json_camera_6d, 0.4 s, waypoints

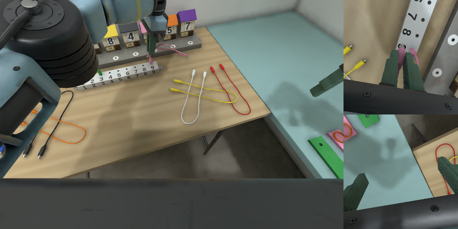R 391 -58 331, -1 43 90, -100 6 -4, 110. L -75 -231 515, -17 56 81, -39 -80 46, 10. Base. Head 0 60. Camera 443, 0 -50 -87
{"right": {"position": [0.391, -0.058, 0.331], "rotation": [0.072, 0.901, -0.427, -0.997, 0.060, -0.041], "gripper": 0.110}, "left": {"position": [-0.075, -0.231, 0.515], "rotation": [-0.905, 0.236, -0.355, -0.389, -0.797, 0.462], "gripper": 0.010}, "base": [0.000, 0.000, 0.000], "head": [0.001, 1.052]}

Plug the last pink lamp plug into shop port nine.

{"right": {"position": [0.391, -0.058, 0.331], "rotation": [0.072, 0.901, -0.427, -0.997, 0.060, -0.041], "gripper": 0.110}, "left": {"position": [-0.071, -0.257, 0.524], "rotation": [-0.720, 0.626, -0.299, -0.693, -0.621, 0.367], "gripper": 0.000}, "base": [0.000, 0.000, 0.000], "head": [-0.002, 1.051]}
